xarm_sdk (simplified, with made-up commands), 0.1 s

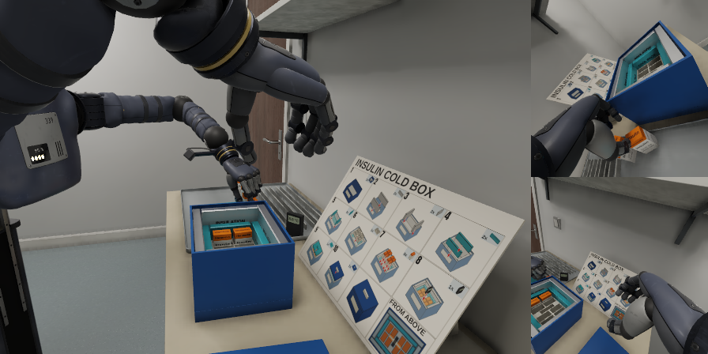R 685 -309 370, -5 47 -88, 78 57 26, 44, tips 15 17 124, 21 76 125, 4 76 125, -13 76 121, -27 79 109. L 564 159 114, 26 -8 -96, -67 71 -24, 22, tips 15 -21 124, 15 -73 125, 6 -43 74, -10 -40 66, -22 -39 60. Base. Camera 723 -671 435, -12 95 -27, 99 13 2
right.set_servo_cartesian([684.8, -308.9, 369.6, 163.6, -23.0, 132.7])
right.set_gripper_position(387)
right.move_thumb(14.7, 17.2, 124.2)
right.move_index(21.2, 75.7, 124.8)
right.move_middle(3.9, 76.2, 124.9)
right.move_ring(-12.5, 76.4, 121.3)
right.move_little(-27.4, 78.7, 109.2)
left.set_servo_cartesian([564.5, 158.5, 114.2, -166.3, 7.5, -134.9])
left.set_gripper_position(191)
left.move_thumb(14.7, -21.5, 123.8)
left.move_index(15.1, -72.9, 125.1)
left.move_middle(6.2, -43.2, 73.7)
left.move_ring(-10.1, -40.4, 65.8)
left.move_little(-21.7, -39.2, 59.6)
base.move(0.0, 0.0, 0.0)

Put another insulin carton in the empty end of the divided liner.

right.set_servo_cartesian([684.8, -309.5, 369.8, 163.6, -23.0, 132.8])
right.set_gripper_position(384)
right.move_thumb(14.7, 17.6, 123.6)
right.move_middle(4.0, 75.6, 124.9)
right.move_ring(-12.5, 76.7, 121.2)
right.move_little(-27.3, 79.0, 109.2)
left.set_servo_cartesian([565.3, 159.0, 104.8, -165.9, 7.7, -134.7])
left.set_gripper_position(187)
left.move_thumb(14.8, -21.3, 123.8)
left.move_index(14.9, -72.2, 125.0)
left.move_middle(6.4, -43.2, 73.5)
left.move_ring(-10.2, -40.4, 65.1)
left.move_little(-21.4, -39.2, 59.7)
base.move(-0.1, 0.0, 0.0)
